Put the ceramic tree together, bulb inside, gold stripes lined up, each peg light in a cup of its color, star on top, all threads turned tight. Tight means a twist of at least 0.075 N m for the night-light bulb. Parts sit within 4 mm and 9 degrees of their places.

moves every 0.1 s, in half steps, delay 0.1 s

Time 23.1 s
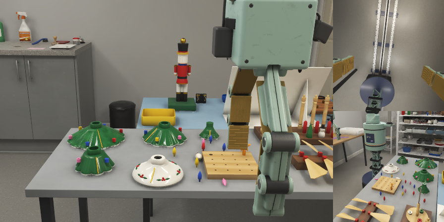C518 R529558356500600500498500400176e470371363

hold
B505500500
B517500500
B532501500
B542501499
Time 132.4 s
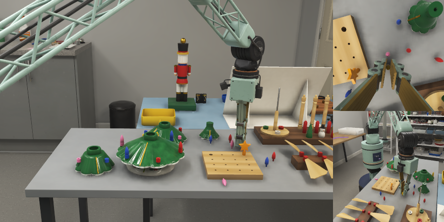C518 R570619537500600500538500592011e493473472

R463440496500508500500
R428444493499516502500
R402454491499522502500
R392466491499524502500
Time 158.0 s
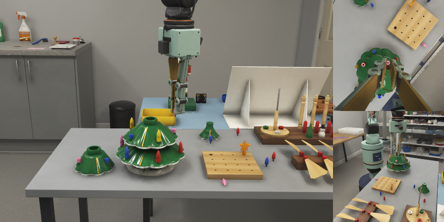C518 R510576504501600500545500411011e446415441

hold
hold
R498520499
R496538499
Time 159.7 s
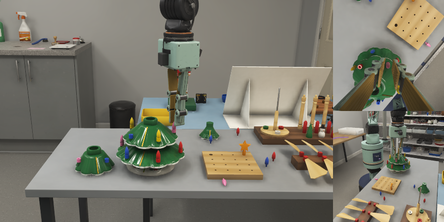C518 R510584503500600500545500411022e449418444

R603506511
R610524511
R611536512
R608536511
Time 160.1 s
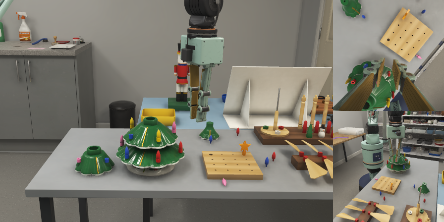C518 R530583506499600500545500411025e461425446

R610536511
R611538512
R612536510
R611538512
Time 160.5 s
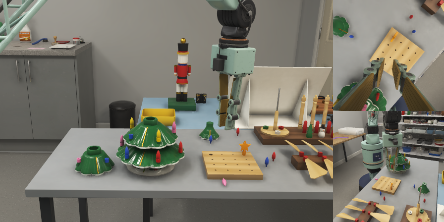C518 R554591508498600499545500411025e478439451

R610538511
R606536510
R598534509
R587530509
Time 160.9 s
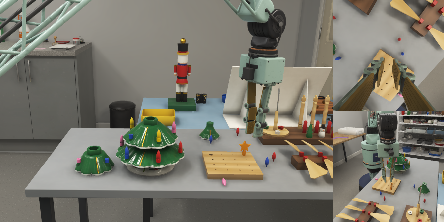C518 R577598511498600499545500411025e494456454

R570526508
R553520506
R537514504
R523508503
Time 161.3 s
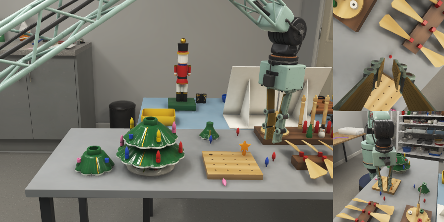C518 R593603513498600499545500411025e504470456

R510504502
hold
R500500500
hold
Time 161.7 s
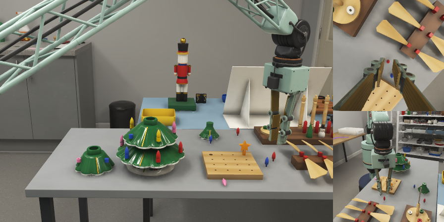C518 R596604513500600500545500411025e505472456

R500502500
R500518500
R500534500
R501552503
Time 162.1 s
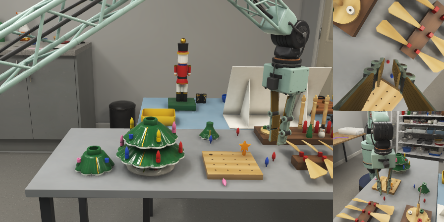C518 R596606513500600500545500411025e505472456

R499556502
R500548500
R501530498
R500514500
